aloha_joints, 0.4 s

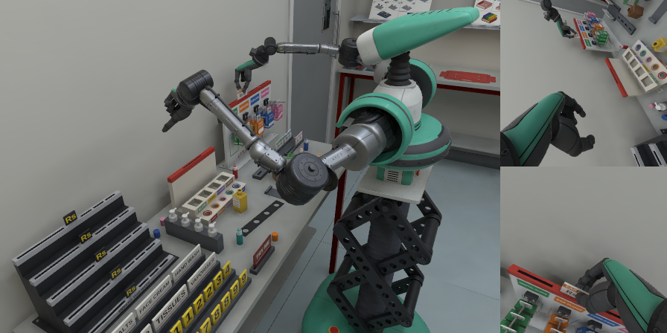R joints 108 34 -98 67 -94 56 -138, 684 -157 1144, 5 20 -98, 100 -2 4, 2, tips 15 36 124, 24 53 126, 6 54 126, -10 43 56, -22 41 51. L joints 65 78 -29 90 99 -71 -74, 536 452 1250, 64 27 -72, -38 92 1, 24, tips 15 -20 124, 15 -74 126, 6 -43 74, -10 -40 66, -21 -39 59. Torso joints 314. Base. Camera -173 1158 1675, 46 -73 -51, -86 -52 -3
[1.134, 1.365, -0.500, 1.571, 1.726, -1.233, -1.295, 0.25, 0.015, -0.020, 0.124, 0.015, -0.074, 0.126, 0.006, -0.043, 0.074, -0.010, -0.040, 0.066, -0.021, -0.039, 0.059, 1.878, 0.592, -1.716, 1.166, -1.646, 0.978, -2.415, 0.03, 0.015, 0.036, 0.124, 0.024, 0.053, 0.126, 0.006, 0.054, 0.126, -0.010, 0.043, 0.056, -0.022, 0.041, 0.051, 0.314, 0.000, 0.000, 0.000]

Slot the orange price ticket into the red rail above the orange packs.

[1.134, 1.365, -0.500, 1.571, 1.726, -1.234, -1.295, 0.25, 0.015, -0.020, 0.124, 0.015, -0.074, 0.125, 0.006, -0.044, 0.074, -0.010, -0.040, 0.066, -0.021, -0.039, 0.059, 1.878, 0.593, -1.716, 1.168, -1.648, 0.976, -2.413, 0.27, 0.015, 0.023, 0.124, 0.024, 0.069, 0.125, 0.006, 0.068, 0.125, -0.010, 0.040, 0.059, -0.021, 0.038, 0.054, 0.314, 0.000, 0.000, 0.000]
